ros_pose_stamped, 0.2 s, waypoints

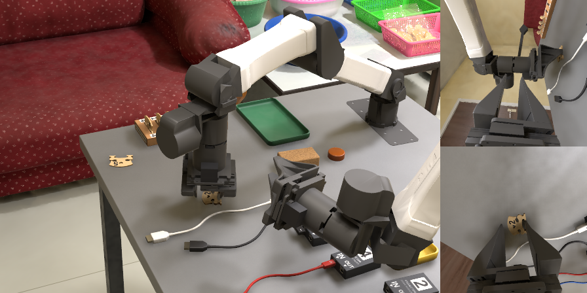R 512 -155 12, 0 -1 -100, -94 35 -1, 42. L 448 -7 143, 42 -90 10, 22 0 -98, 28. Camera 890 871 797, -31 -79 -53, -94 35 2
right_pose: {position: {x: 0.5117, y: -0.1552, z: 0.0121}, orientation: {x: 0.571, y: -0.821, z: 0.005, w: 0.001}}
right_gripper: {position: 0.0421}
left_pose: {position: {x: 0.4485, y: -0.0067, z: 0.1428}, orientation: {x: -0.082, y: 0.668, z: -0.703, w: 0.232}}
left_gripper: {position: 0.0282}

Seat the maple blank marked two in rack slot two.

right_pose: {position: {x: 0.5117, y: -0.1551, z: 0.0119}, orientation: {x: 0.571, y: -0.821, z: 0.005, w: 0.001}}
left_pose: {position: {x: 0.4485, y: -0.0068, z: 0.1427}, orientation: {x: -0.082, y: 0.668, z: -0.702, w: 0.232}}
